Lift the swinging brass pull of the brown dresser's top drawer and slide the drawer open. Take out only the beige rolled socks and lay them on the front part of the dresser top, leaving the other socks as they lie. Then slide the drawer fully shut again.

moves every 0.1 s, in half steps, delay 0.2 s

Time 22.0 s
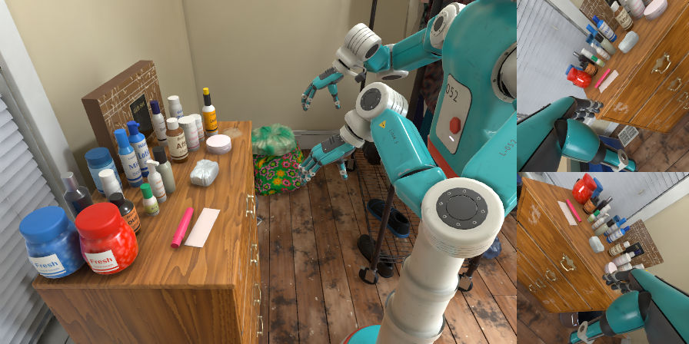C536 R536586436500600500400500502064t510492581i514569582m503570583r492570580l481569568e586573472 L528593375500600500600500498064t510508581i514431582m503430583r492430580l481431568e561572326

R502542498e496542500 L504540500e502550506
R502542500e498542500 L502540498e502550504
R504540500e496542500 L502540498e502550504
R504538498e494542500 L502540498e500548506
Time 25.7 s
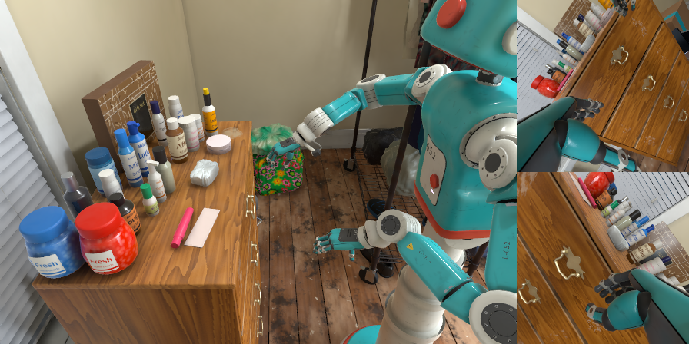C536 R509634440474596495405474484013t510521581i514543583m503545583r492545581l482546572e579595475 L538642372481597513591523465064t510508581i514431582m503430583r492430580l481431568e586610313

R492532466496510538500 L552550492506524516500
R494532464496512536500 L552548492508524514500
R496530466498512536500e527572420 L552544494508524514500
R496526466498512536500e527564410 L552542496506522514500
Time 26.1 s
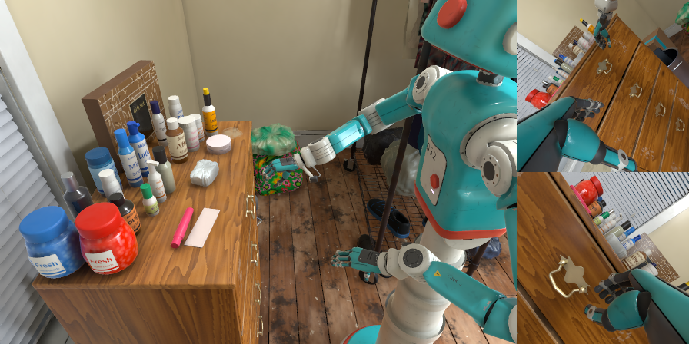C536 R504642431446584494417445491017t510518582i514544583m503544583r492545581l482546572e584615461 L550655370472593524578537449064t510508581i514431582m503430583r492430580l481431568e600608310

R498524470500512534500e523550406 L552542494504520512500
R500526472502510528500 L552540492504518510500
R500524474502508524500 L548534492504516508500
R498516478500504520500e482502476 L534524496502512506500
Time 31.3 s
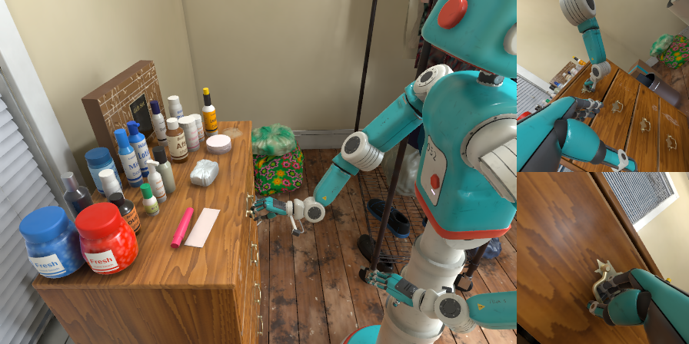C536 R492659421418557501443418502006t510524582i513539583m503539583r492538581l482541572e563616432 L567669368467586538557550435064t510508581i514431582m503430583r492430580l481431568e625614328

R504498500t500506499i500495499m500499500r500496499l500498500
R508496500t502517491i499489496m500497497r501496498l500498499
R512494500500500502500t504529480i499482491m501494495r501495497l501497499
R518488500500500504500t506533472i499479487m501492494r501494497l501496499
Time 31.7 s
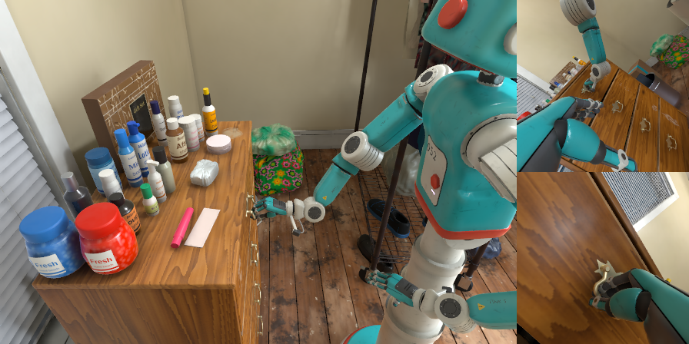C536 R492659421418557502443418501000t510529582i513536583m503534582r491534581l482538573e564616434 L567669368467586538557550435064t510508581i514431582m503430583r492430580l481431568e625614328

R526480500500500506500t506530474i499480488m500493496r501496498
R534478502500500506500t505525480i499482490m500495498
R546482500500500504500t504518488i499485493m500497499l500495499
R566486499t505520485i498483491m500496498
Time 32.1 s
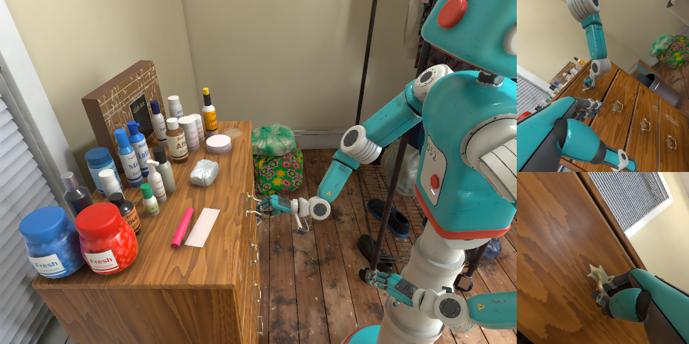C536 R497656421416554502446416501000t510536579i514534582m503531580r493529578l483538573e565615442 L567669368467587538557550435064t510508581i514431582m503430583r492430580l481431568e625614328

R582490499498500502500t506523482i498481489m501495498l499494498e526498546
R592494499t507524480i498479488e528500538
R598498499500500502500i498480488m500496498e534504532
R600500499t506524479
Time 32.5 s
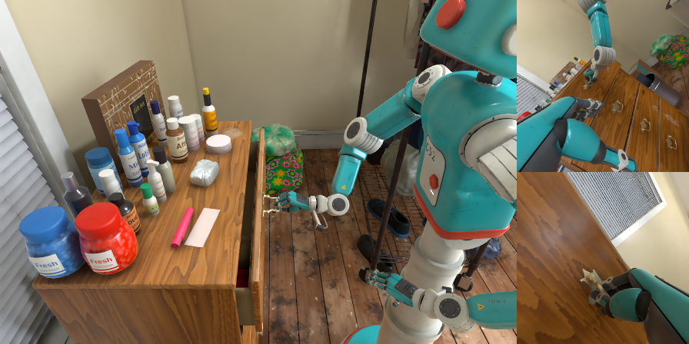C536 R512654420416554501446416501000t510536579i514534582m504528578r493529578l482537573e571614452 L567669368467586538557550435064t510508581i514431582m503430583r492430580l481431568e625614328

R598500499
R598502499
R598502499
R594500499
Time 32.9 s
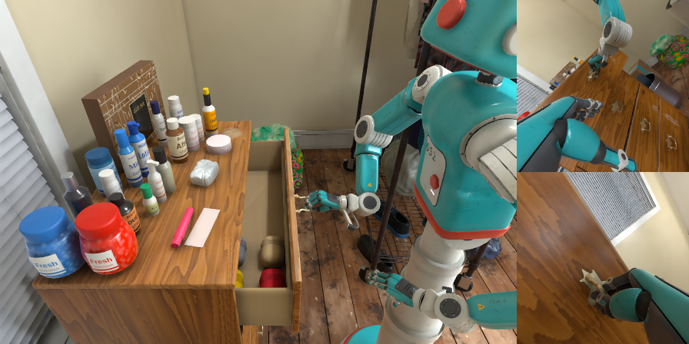C536 R532654420415553502447415501000t510536579i514533582m504527578r493529578l482537572e580616457 L567669368467586538557550435064t510508581i514431582m503430583r492430580l481431568e625614328

R586500499
R572500499
R556500500t506524480
R538500500i498482489l498495499
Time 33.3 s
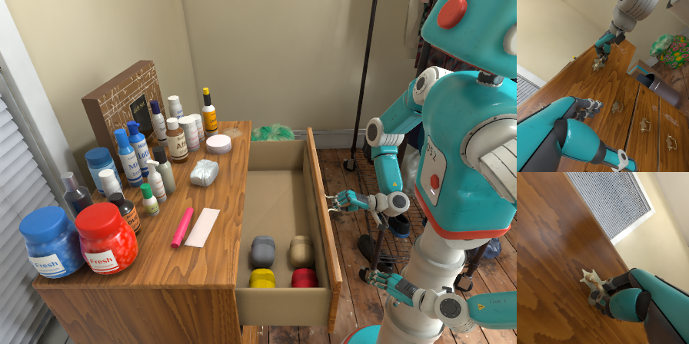C536 R548654419415553502447415501000t510536579i514533582m504527578r493529578l482536572e586617459 L567669368467586538557550435064t510508581i514431582m503430583r492430580l481431568e625614328

R524502502e520504502
R514500502t507524480l499495499
Rl500494498
hold
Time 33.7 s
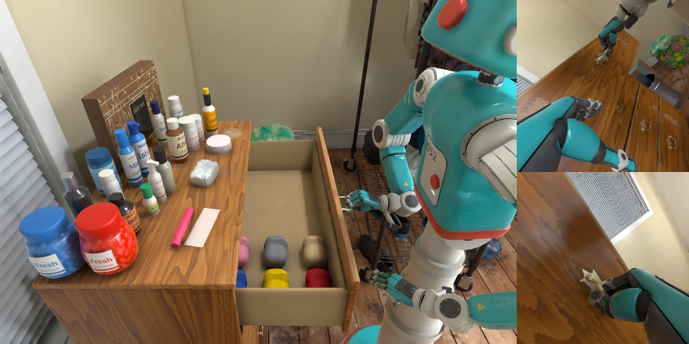C536 R555654419415553502447415501000t510536579i514533582m504527578r493529578l482536573e591618459 L567669368467586538557550435064t510508581i514431582m503430583r492430580l481431568e625614328

hold
Rt505520485i498487493m500499500l500496499
Rt504509496i500502500m500506503r499504502
Rt501480505i501526501m500523506r498520505l497502501
R504500500t499452499i501545493m501543503r498541501l494520499
Rt497446494i499545488m500552494r498547492l495537489
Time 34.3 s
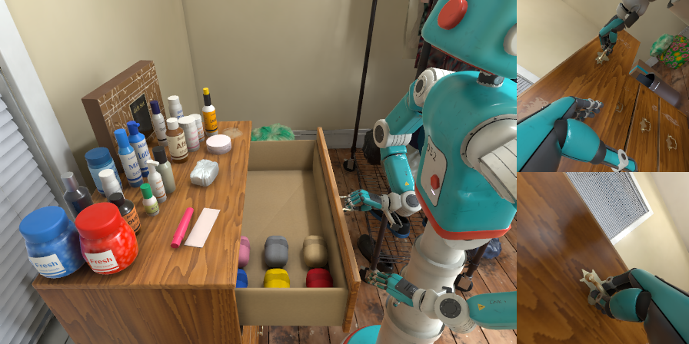C536 R555654420415553502447415501000t511535579i515537583m504529578r492531579l483537573e591618459 L567669368467586538557550435064t510508581i514431582m503430583r492430580l481431568e625614328

Rt498461489i498526489m498537488r501536487l500539482
Rt500480489i498511493m498519490l502524485
Ri499505496m499507495l502508493
R502500500m500503498r501504497l501504495
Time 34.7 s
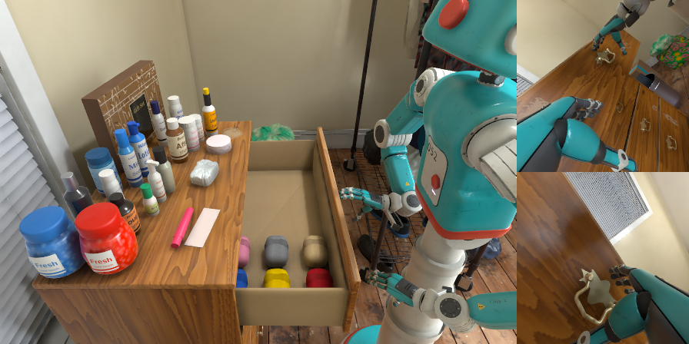C536 R555654420415553502447415501064t509479574i514584572m503585573r491584572l479579559e591618459 L567669368467587538557550435064t510508581i514431582m503430583r492430580l481431568e625614328

Rt500498498r500503498
R502496498
R504484494496496502500
R506468490490492504500
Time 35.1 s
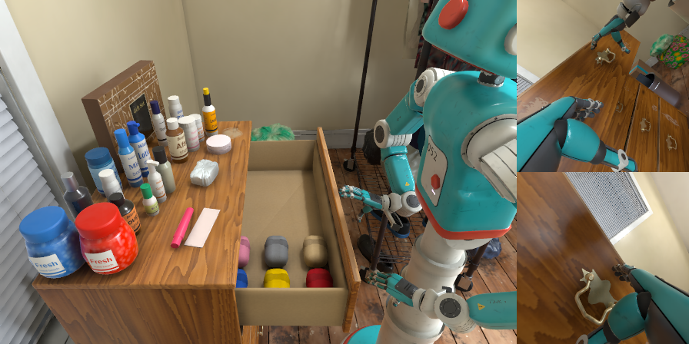C536 R555654419415553502447415501064t510475570i514587570m503588571r492588569l480583554e591618459 L567669368467587538557550435064t510508581i514431582m503430583r492430580l481431568e625614328

R508444484484486506500
R508426478480480508500
R502422478484474512500
R496428484490470514500
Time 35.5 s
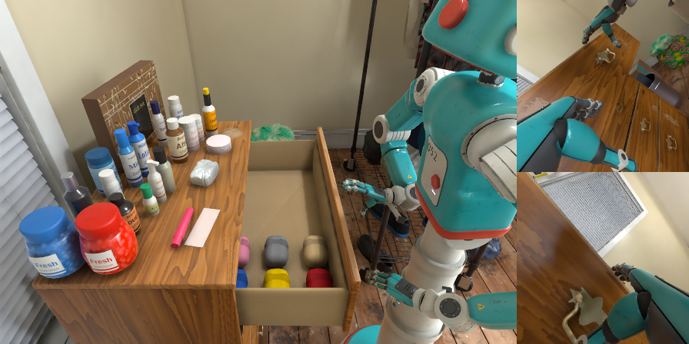C536 R556645416414550490449414505064t510475570i514588570m503588571r492588569l480583554e591616462 L567669368467586538557550435064t510508581i514431582m503430583r492430580l481431568e625614328

R486438490496468514500
R480446494500466516500
R478450494502466516500
R476450494504466516500
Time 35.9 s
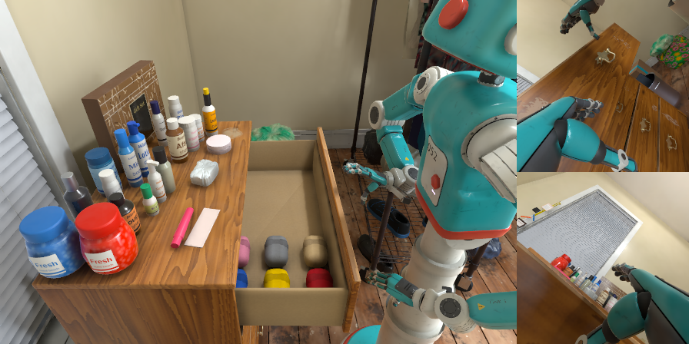C536 R553628412415539465459409498064t510475570i514588570m503588571r492588569l480583554e588606471 L567669368467586538557550435064t510508581i514431582m503430583r492430580l481431568e625614328

R476450494504466514500
R478454494504466512500
R478466490506468504500
R478478486512472494500
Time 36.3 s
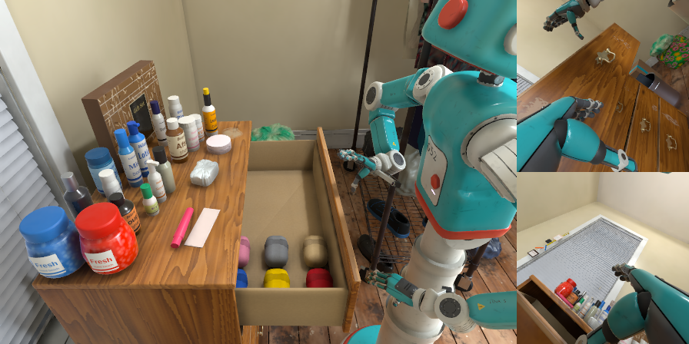C536 R548618411423533445470406486064t510475570i514588570m503588571r492588569l480583554e586596476 L567669368467587537557550435064t510508581i514431582m503430583r492430580l481431568e625614328

R480488482516474486500
R482496480518476482500
R480500478520478480500
R480500478520478480500
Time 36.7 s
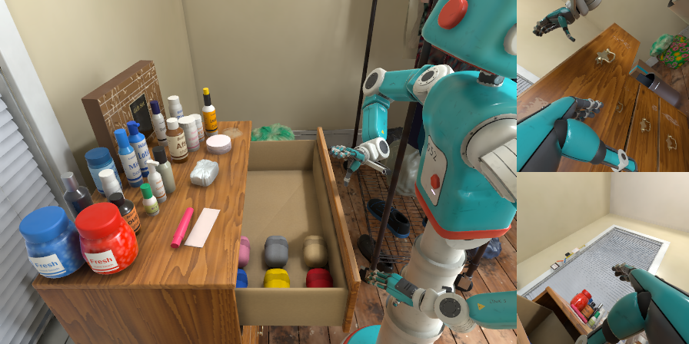C536 R544615407437543436467410472064t510475570i514588570m503588571r492588568l480583554e585591478 L567669368467587537557550435064t510508581i514431582m503430583r492430580l481431568e625614328

R480500476520476478500e474482496
R480500476520476478500
R480500478520478478500
R482500478520478478500
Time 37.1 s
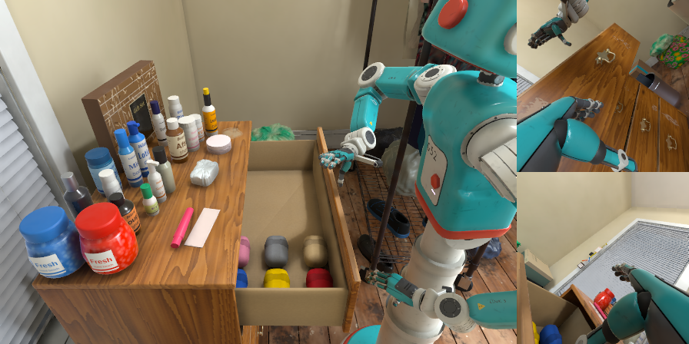C536 R539616403457562434460421453064t510475570i514588570m503588571r492588568l480583554e581588478 L567669368467587537557550435064t510508581i514431582m503430583r492430580l481431568e625614328

R482500476520478480500
R480502476520478480500
R480502476520476480500
R480502476520476478500
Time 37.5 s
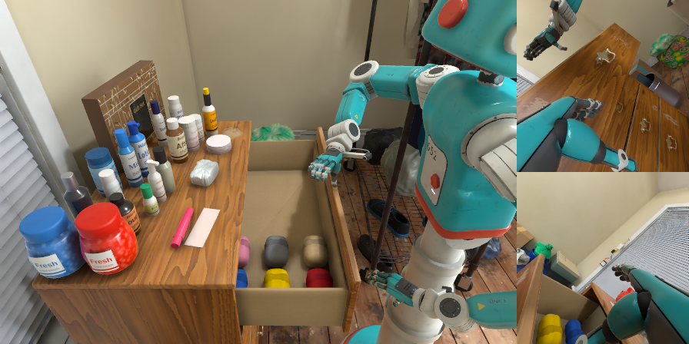C536 R535617398479576439458437435064t510475570i514588570m503588571r492588568l480583554e574585476 L567669368467587537557550435064t510508581i514431582m503430583r492430580l481431568e625614328

R484508478522476480500
R488516484522476482500
R494528492522476484500
R498538498522476484500
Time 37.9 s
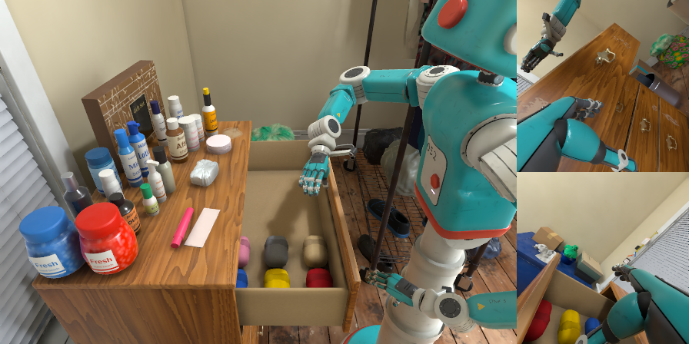C536 R531619393505587452464457418064t510475570i514588570m503588571r492588568l480583554e563587468 L567669368467587537557550435064t510508581i514431582m503430583r492430580l481431568e625614328

R500546500524476486500
R502550502524474488500
R502552504524474486500
R502550504524474486500
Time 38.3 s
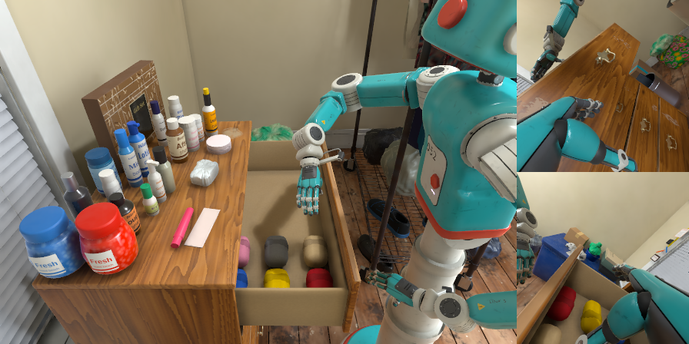C536 R531629394523593470477476406064t510475570i514588570m503588571r492588568l480583554e557589461 L567669368467587537557550435064t510508581i514431582m503430583r492430580l481431568e625614328

R502550502522474488500
R502550502522474488500
R502550502524476488500
R504546502522478488500
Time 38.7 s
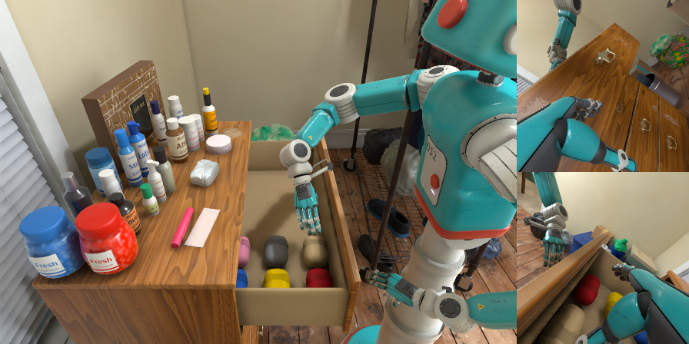C536 R531640395537593492495494400064t510475570i514588570m503588571r492588568l480583554e552592450 L567669368467587537557550435064t510508581i514431582m503430583r492430580l481431568e625614328

R504532502514484492500
R504518502508490496500
R502508502506496498500
R502502502502498500500
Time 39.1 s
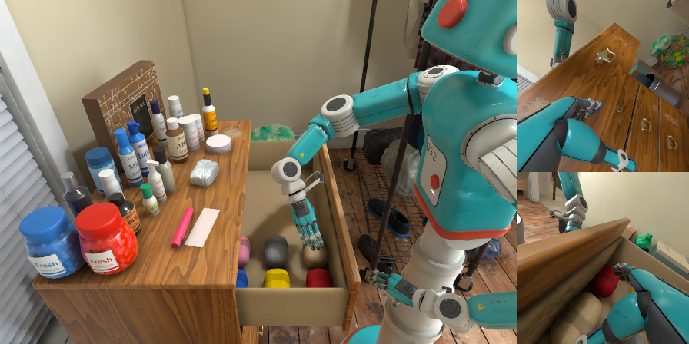C536 R531648396543590508507505400064t510475570i514588570m503588571r492588568l480583554e550595441 L567669368467586538557550435064t510508581i514431582m503430583r492430580l481431568e625614328

hold
hold
R504508504
R504520506
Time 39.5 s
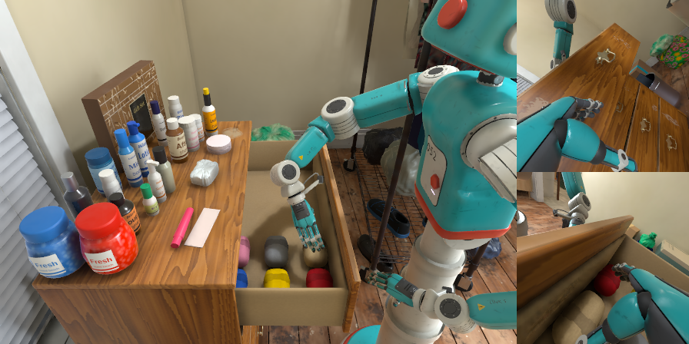C536 R531648396543590509508506401064t510475570i514588570m503588571r492588568l480583554e550595440 L567669368467586538557550435064t510508581i514431582m503430583r492430580l481431568e625614328

R504532510
R506540510
R506542508498502502500
R506538506
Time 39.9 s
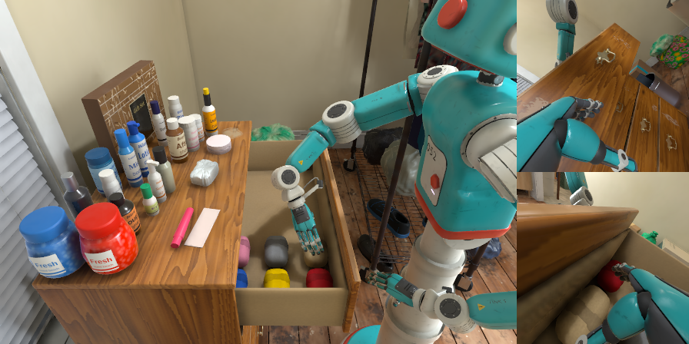C536 R532655397543590509508506400064t510475570i514588570m503588571r492588568l480583554e551599438 L567669368467586538557550435064t510508581i514431582m503430583r492430580l481431568e625614328

R504530504
R504524500
R504522500
R504520502
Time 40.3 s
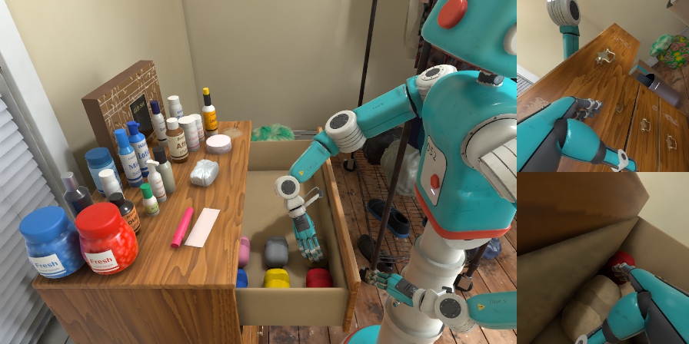C536 R532662398542590508507505400064t510475570i514588570m503588571r492588568l480583554e552602435 L567669368467586538557550435064t510508581i514431582m503430583r492430580l481431568e625614328

R504516502
R504512502t499500500l500500501
hold
Rt497501500i500499501l500499502
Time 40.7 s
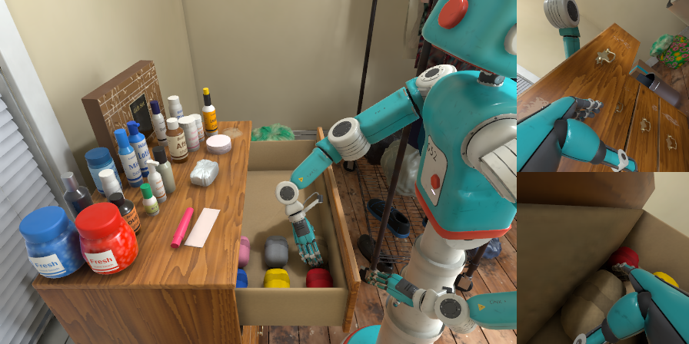C536 R532666398542590508507505400064t513475570i514588569m503588571r492589567l479584553e553605428 L567669368467586538557550435064t510508581i514431582m503430583r492430580l481431568e625614328

Ri500498501r499498501
Rt496501500l501499502
Rm500493505l502495506
Rt497500500m500487508r499500500l503490510
Rm500487508l502490510
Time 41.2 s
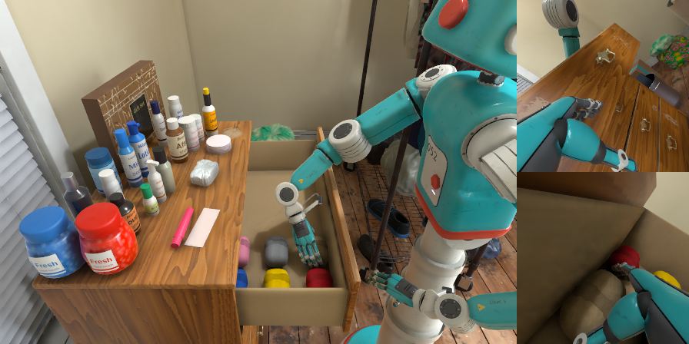C536 R532666398542590508507505400064t513475569i514587570m503588571r492588568l479584554e553605428 L567669368467586538557550435064t510508581i514431582m503430583r492430580l481431568e625614328

Rt498501501m500494504l501495505
Rt498511508i499495504m500498500r500499501l501500500
Rt498523512i499488507m499494500r501497502l501499501
Rt499533513i499484508m499490501r501496503
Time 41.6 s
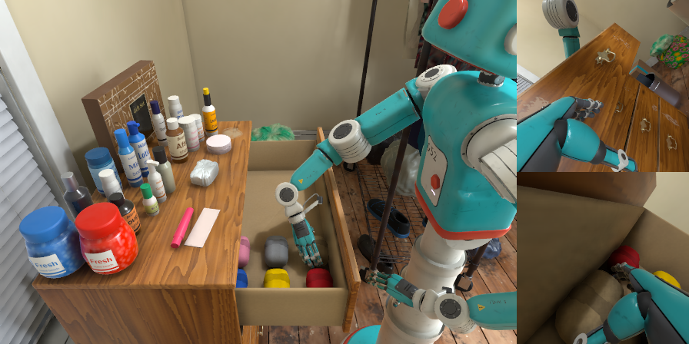C536 R532666397542590508507505400064t513476570i514585571m503580577r491588568l480579559e554605428 L567669368467586538557550435064t510508581i514431582m503430583r492430580l481431568e625614328

R506496504t498526511i500489505m499491502
R504490506t498519508m500489503r500498502
R504480508t498509504i500494503m500491502r500498502
R502472508t498505502i500496502m500492502l501497502
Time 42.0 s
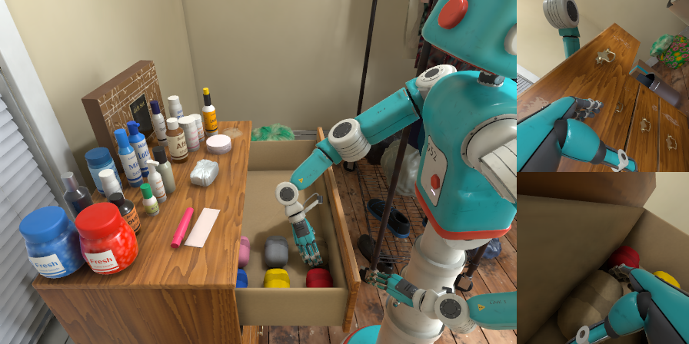C536 R532665398542590508507506400064t513485577i514581574m503579577r492584571l480579560e553604430 L567669368467586538557550435064t510508581i514431582m503430583r492430580l481431568e625614328

R502474508t498505502i500497502m500492502r500498501l501497503
R500480506t499510504i500496502m500497501r500498501l501499501
R502488504t499511504i500496502m500498501r500498501l500499501
Rt500512503i500495502m500498501
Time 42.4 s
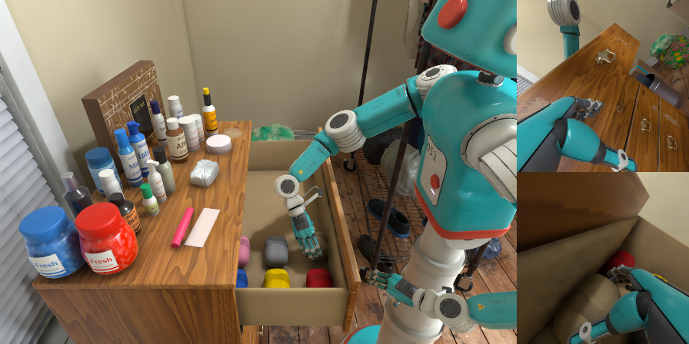C536 R532660399542590508507505400064t511492580i513576577m503572579r492582573l481576562e552602436 L567669368467586538557550435064t510508581i514431582m503430583r492430580l481431568e625614328

Rt500512502i500495503m500496502r500498501
Rt500513501i500493503m500494502r500498501l500499501
R502500502502498500500t499515500i500492503m500493502
R502504504506496500500t499517499i500490503m500491502r500499501
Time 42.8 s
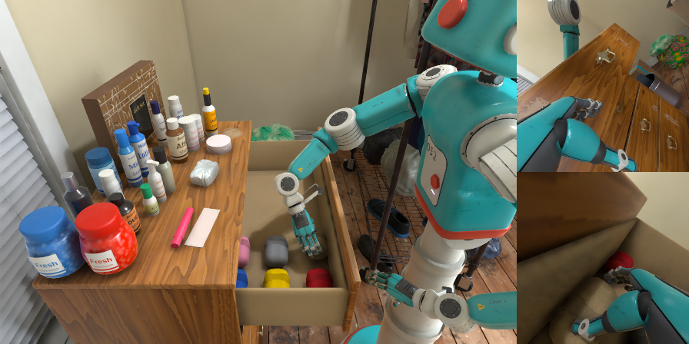C536 R532660399542590508507505400061t512501583i513571579m503571580r492580574l481575563e552601437 L567669368467586538557550435064t510508581i514431582m503430583r492430580l481431568e625614328

R504508508512496502500t499517498i500488503m500488502r500499501l500495504
R502510520518494504500t498522498i500483504m500487501r500498501
R498510532518494504500i500485502m500489500r500498501l500495503
R496510544514496506500t498507497i500487499m500488498r500499501
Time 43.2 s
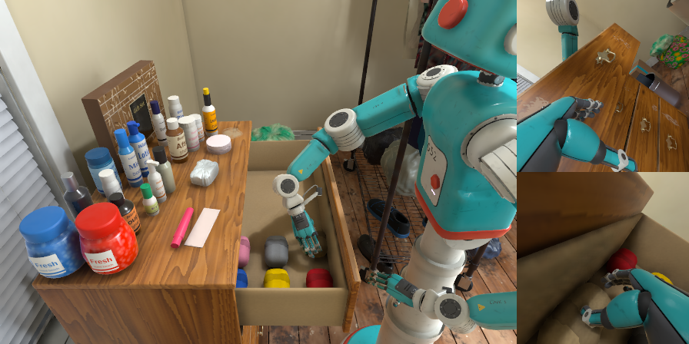C536 R532661400541590515510513401035t513516582i513562583m503562583r492578575l481571566e552601435 L567669368467586538557550435064t510508581i514431582m503430583r492430580l481431568e625614328

R492508554508498508500t496501498i500488498m500487499l501500500
R488504558504500510500t496498498i500492497m500490499l500502499
R486502558502502512500t497499500i500494499m500491500
R486500558500502514500t497498501i500497500m500494500
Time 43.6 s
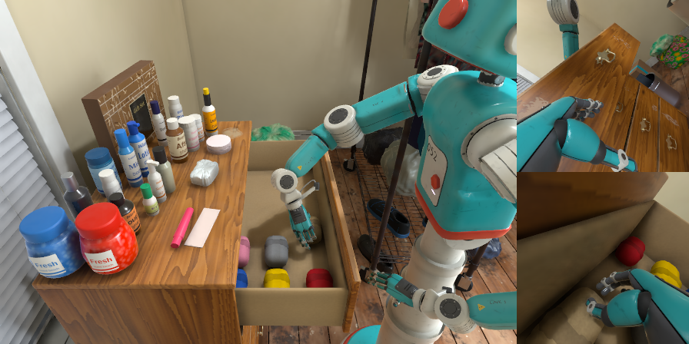C536 R529662412536590524511522403015t513522581i514548582m502547582r492577576l482569567e552599440 L567669368467586538557550435064t510508581i514431582m503430583r492430580l481431568e625614328

R484500558500502514500t498497501i500500501m500497500r499501500l500499501
R482500554500502514500m500497499
R480500552500502514500m500497500
R478500548500502514500t498498501
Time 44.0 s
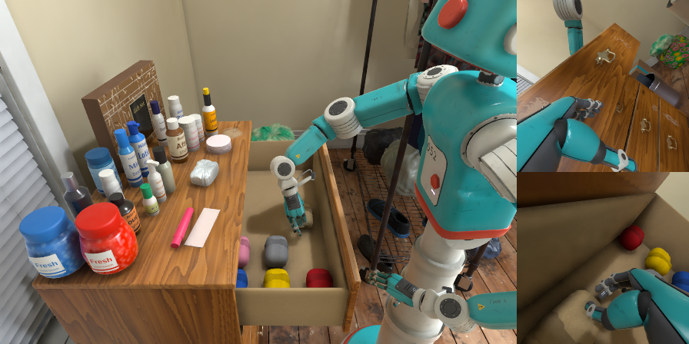C536 R525662422528593524507523403014t512521581i514545583m502543583r492578576l481569567e553598446 L567669368467586538557550435064t510508581i514431582m503430583r492430580l481431568e625614328

R478500546500502514500
R478500544500502512500t499488502i500514501m500512501
R478502542500502512500t499479500i500520500m500526500
R482500534500500510500t499491499i500506499m500512499r500478504l500488505
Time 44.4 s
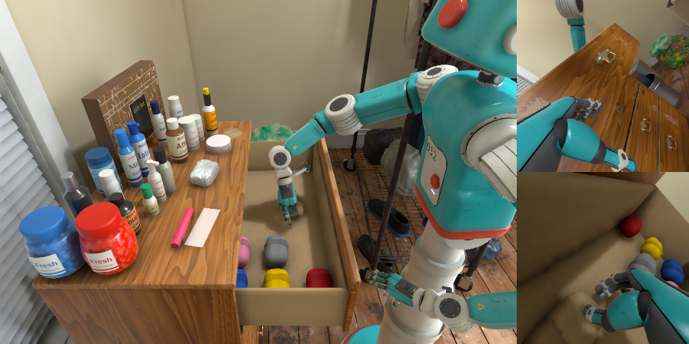C536 R520662433519595524503524403017t511517582i514547583m502541583r491578576l481569568e554598449 L567669368467586538557550435064t510508581i514431582m503430583r492430580l481431568e625614328

R488498524500500508500t499485498i500508499m500514499r500490504l500498501
R496498512i500506499r500495502
hold
Rt500498499
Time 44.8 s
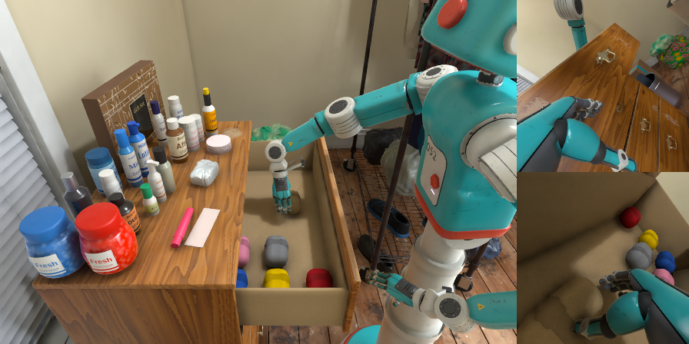C536 R516662439513596524501524403060t510495582i514565583m502565583r491567580l481565569e553598446 L567669368467586538557550435064t510508581i514431582m503430583r492430580l481431568e625614328

R504496500500500502500t500495498i500508497m500509497r501508497l500507495
R502488500498502506500t500487493i500513493m500512494r501513494l500511492
R502478502492506510500t499488494m500511494r500510495
R502468502486512516500t499494496r500506497
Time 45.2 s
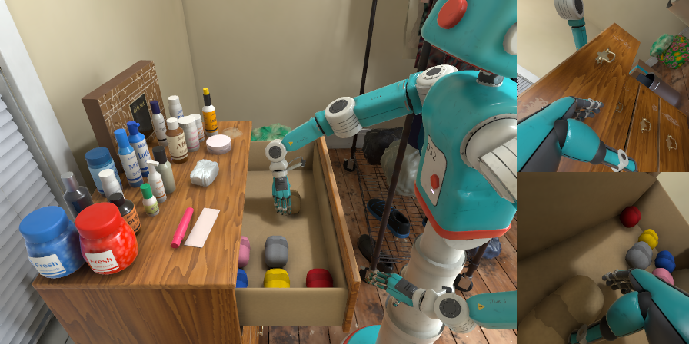C536 R516662439511597524500524403064t510488579i514573580m502574580r492574577l481573565e554598449 L567669368467586538557550435064t510508581i514431582m503430583r492430580l481431568e625614328

R500460500482516520500t500499499
R496458500480520520500
R494462498478520520500
R494464498476522520500
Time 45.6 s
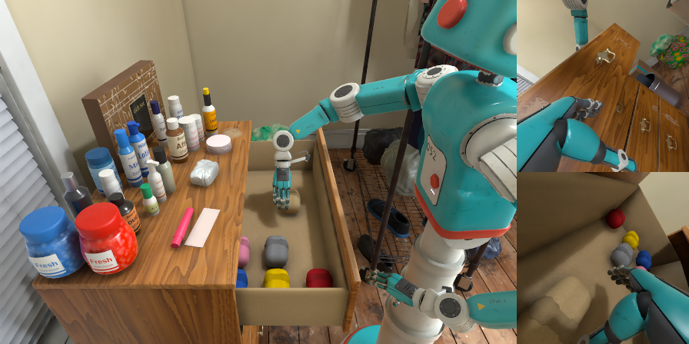C536 R515654439500599511487511401064t509482576i514579576m502580577r492580574l481577561e560593462 L567669368467586537557550435064t510508581i514431582m503430583r492430580l481431568e625614328

R492464498474522518500
R492464498474522518500
R492466498476522518500
R492466498476522518500
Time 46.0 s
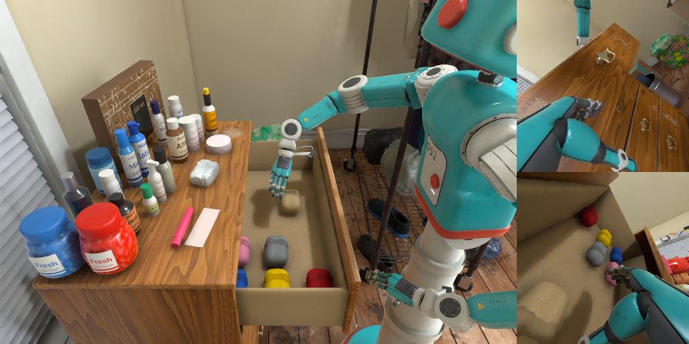C536 R512647439488599495472492404064t510482576i514579576m502580577r492580574l481577561e565592467 L567669368467587537557550435064t510508581i514431582m503430583r492430580l481431568e625614328

R492466498476522520500
R492466498476522520500
R494468498476522518500
R494470496478522516500
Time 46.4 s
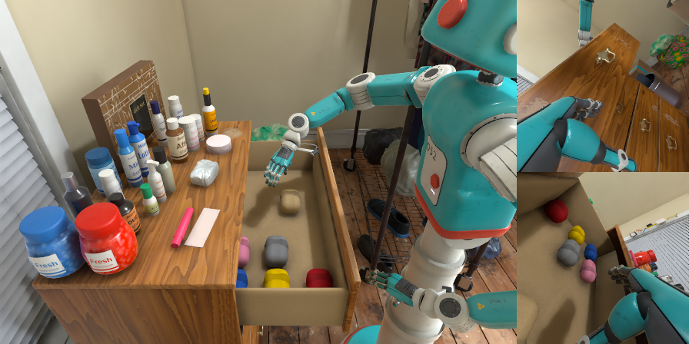C536 R509639438469593480458468415064t510482576i514579576m502580577r492580574l481577561e573592473 L567669368467587537557550435064t510508581i514431582m503430583r492430580l481431568e625614328

R496474496480526514500
R500484496484530508500
R502492494488532504500
R502496494490534500500
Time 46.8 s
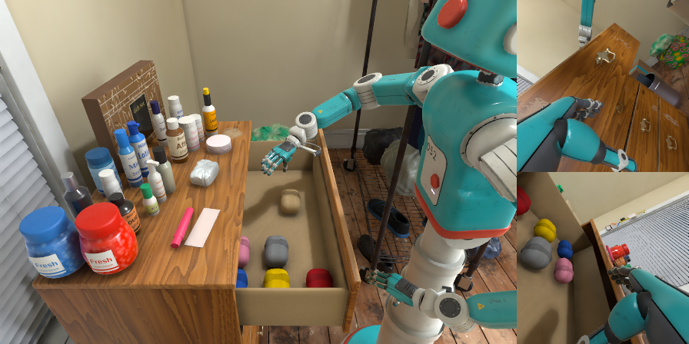C536 R508634437457586474449453428064t510482576i514579576m502580577r492580574l481577561e577593475 L567669368467587537557550435064t510508581i514431582m503430583r492430580l481431568e625614328

R504500492490536498500
R504500492492536498500
R504500494492536498500
R504502496492534494500
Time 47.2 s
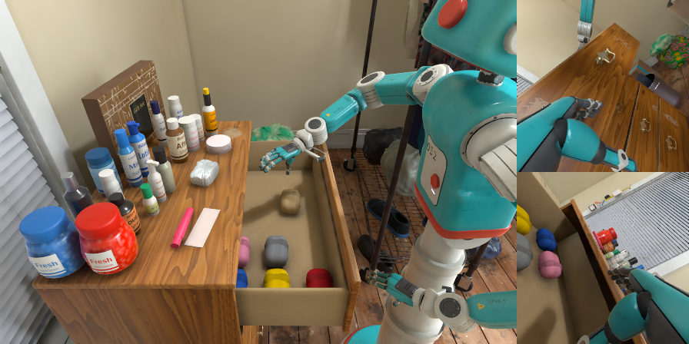C536 R508634436451585481430448450064t510482576i514579576m502580577r492580574l481577561e580592476 L567669368467587537557550435064t510508581i514431582m503430583r492430580l481431568e625614328

R506508498494530488500
R508512504498524480500
R510516510498518474500
R510520512498516468500
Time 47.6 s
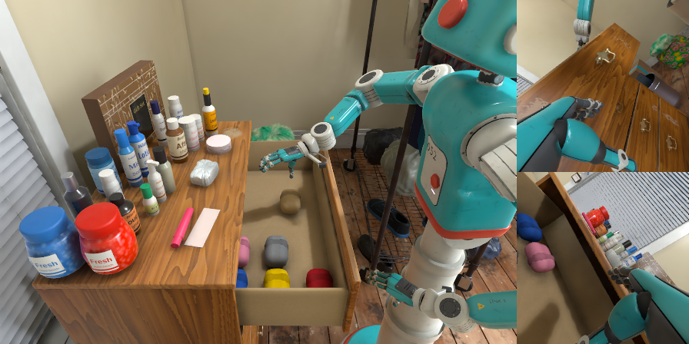C536 R509636437455589488417454470064t510482576i514579576m502580577r492580574l481577561e578591476 L567669368467587537557550435064t510508581i514431582m503430583r492430580l481431568e625614328

R512522514498514466500
R512522514498514466500
R510520516498514466500
R510520514500514464500
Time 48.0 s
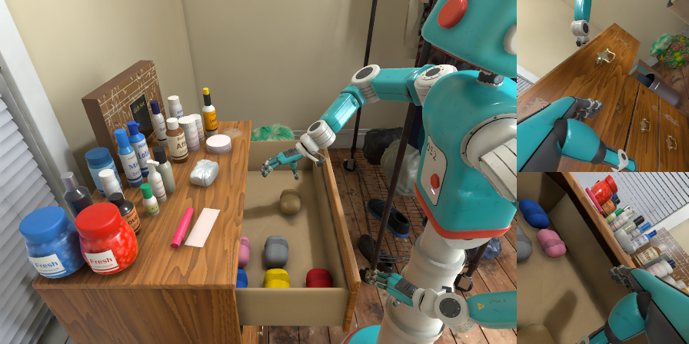C536 R511640439474596490406472480064t510482576i514579576m502580577r492580574l481577561e576588476 L567669368467587537557550435064t510508581i514431582m503430583r492430580l481431568e625614328

R512522514500514464500
R512522514498514466500
R512522514498514466500
R510522514498514468500
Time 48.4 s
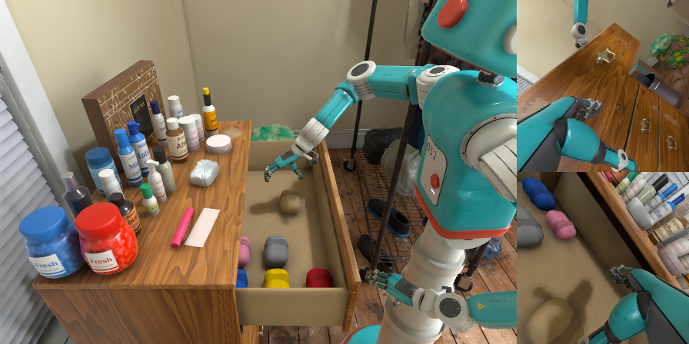C536 R514645443499600490400498490064t510482576i514579576m502580577r492580574l481577561e572585474 L567669368467587537557550435064t510508581i514431582m503430583r492430580l481431568e625614328

R510520512498512470500
R508514508498510478500
R506508504500506488500
R504502502500502494500
